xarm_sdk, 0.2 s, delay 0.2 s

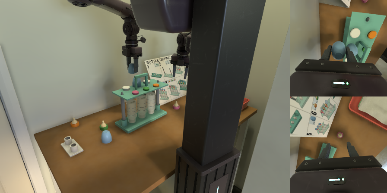R 389 -293 210, 13 -3 -99, -76 -64 -9, 53. L 482 -40 267, 0 0 -100, -97 -22 0, 45. Base. Camera -421 394 556, 79 -45 -41, -50 -87 -1
right.set_servo_cartesian([389.0, -292.8, 210.2, -175.1, -6.1, -50.5])
right.set_gripper_position(413)
left.set_servo_cartesian([482.1, -39.7, 267.4, 180.0, 0.2, -77.1])
left.set_gripper_position(351)
base.move(0.0, 0.0, 0.0)

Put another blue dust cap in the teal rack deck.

right.set_servo_cartesian([388.9, -292.5, 210.3, -175.1, -6.1, -50.5])
left.set_servo_cartesian([453.6, -81.3, 260.1, 179.9, -0.1, -77.1])
left.set_gripper_position(277)
base.move(-0.2, 0.2, 0.0)
